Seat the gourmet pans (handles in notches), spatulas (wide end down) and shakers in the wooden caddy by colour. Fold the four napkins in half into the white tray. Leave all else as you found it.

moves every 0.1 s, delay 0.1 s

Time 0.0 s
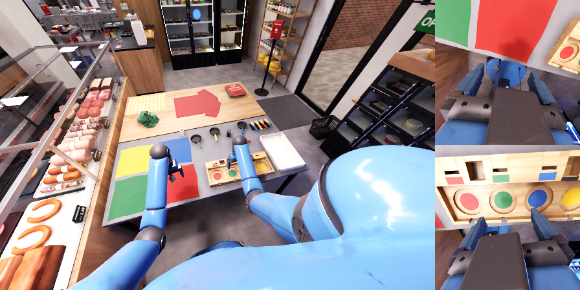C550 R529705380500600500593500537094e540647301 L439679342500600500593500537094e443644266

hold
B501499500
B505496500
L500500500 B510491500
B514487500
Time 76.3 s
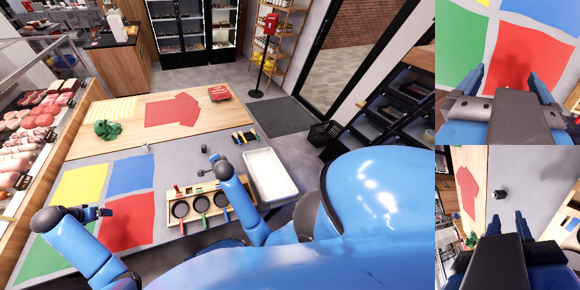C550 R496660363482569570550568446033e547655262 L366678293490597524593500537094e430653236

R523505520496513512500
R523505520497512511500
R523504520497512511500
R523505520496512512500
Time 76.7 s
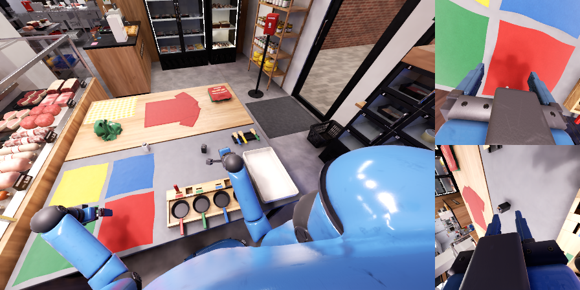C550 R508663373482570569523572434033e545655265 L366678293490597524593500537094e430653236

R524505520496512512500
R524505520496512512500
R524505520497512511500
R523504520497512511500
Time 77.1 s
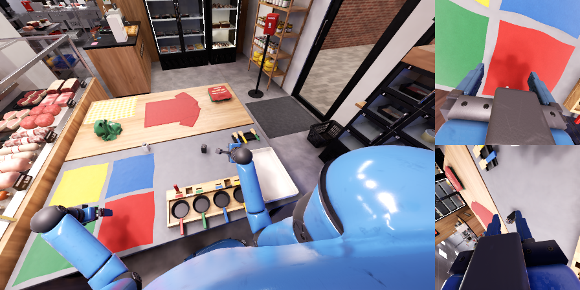C550 R518665382482571568497569428033e544654271 L366678293490597524593500537094e430653236

R523505520496513512500
R523505520496513512500
R524505520496512511500
R524505520497512511500
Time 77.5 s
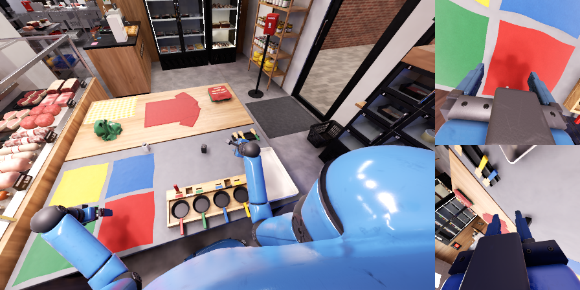C550 R527667390482572568474563427033e545654276 L366678293490597524593500537094e430653236

R524505520497512512500
R524506520496512512500
R525508521496513511500
R526510522496513511500
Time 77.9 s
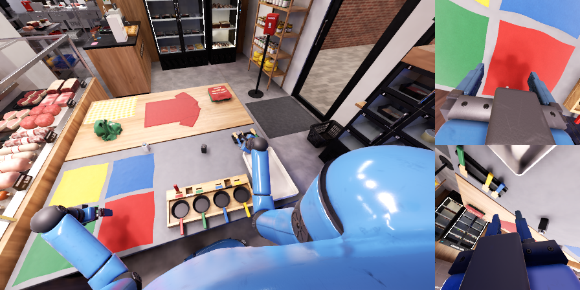C550 R537670399481572567450552430033e546652284 L366678293490597524593500537094e430653236

R527512523497513511500
R527514523497513511500
R527515523496512511500
R528514524496512511500
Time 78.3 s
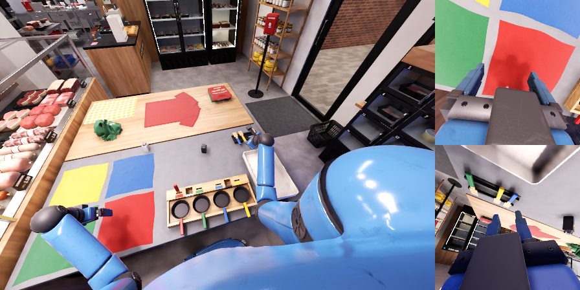C550 R549675409482573566430537440033e550650293 L366678293490597524593500537094e430653236

R528514524496513511500
R528514523496513511500
R528514523496513511500
R527514523497513511500
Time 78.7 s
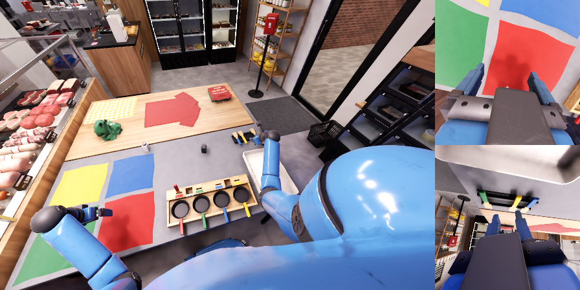C550 R561682420482574565414520453033e555645304 L366678293490597524593500537094e430653236

R525513521497511510500
R522511518497510508500
R516507513498508506500
R509505508499505504500
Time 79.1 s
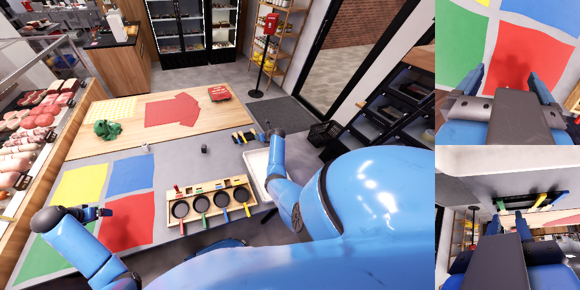C550 R573688430482575564405503469033e562636317 L365678293490597524593500537094e430653236

R504502503
hold
hold
R499503502
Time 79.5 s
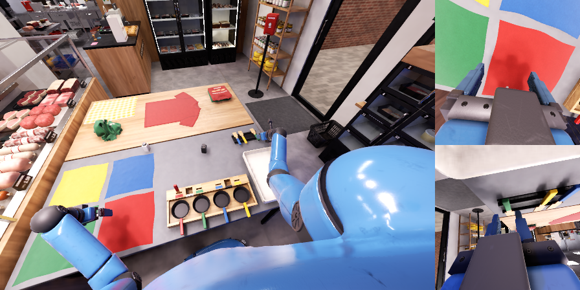C550 R575689432482575564404500472033e562635318 L366678293490597524593500537094e430653236

R498508504
R498513507500499500500
R497517509
R497518508
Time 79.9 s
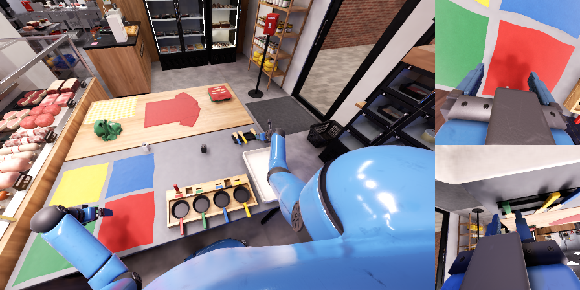C550 R574692434481575564404500472033e563633321 L366678293490597524593500537094e430653236

R498515506
R499511504
R499507502
R500503500
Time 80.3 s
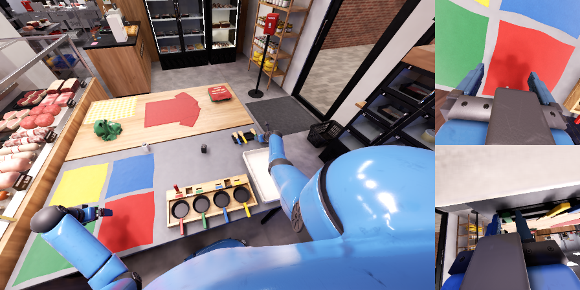C550 R573699437481575564404500471033e564627327 L366678293490597524593500537094e430653236

hold
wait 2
R500500500500500500467
hold
hold
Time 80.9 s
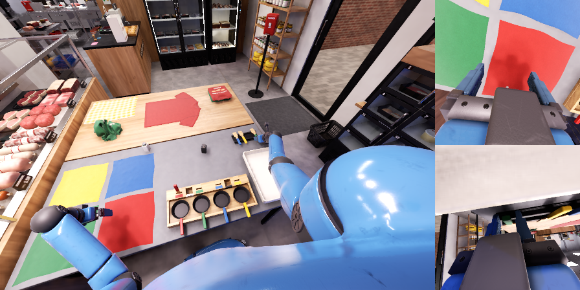C550 R573700437481575564404500471033e564626328 L366678293490597524593500537094e430653236

hold
hold
hold
hold
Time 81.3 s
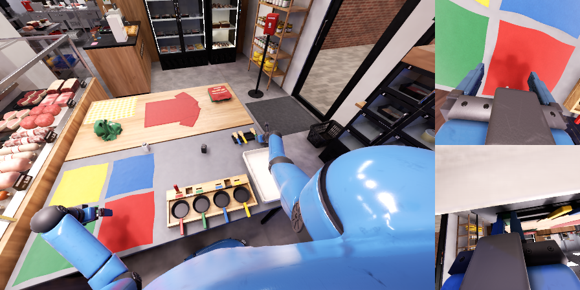C550 R573700437481575564404500471015e564626328 L366678293490597524593500537094e430653236

hold
R500492498
R499483495501499500500
R497474491501497498500
R493469486502495496500
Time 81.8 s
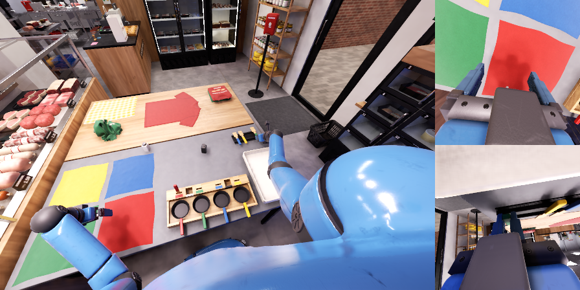C550 R573695435481574564405501470015e563629324 L365678293490597524593500537094e430653235

R488471483503493493500
R483476481503490491500
R480479480503488490500
R478481479504488490500
